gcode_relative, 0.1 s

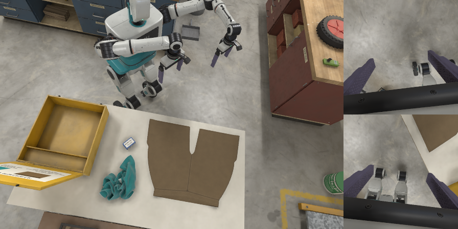R 435 -66 346, 0 0 -100, 0 -100 0, 128. L 513 329 253, 0 0 -100, 0 -100 0, 128. Base. Camera 886 -611 1330, -24 35 -90, 67 73 11

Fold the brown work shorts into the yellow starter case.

M100 (base) 29.5 -0.1 0.5
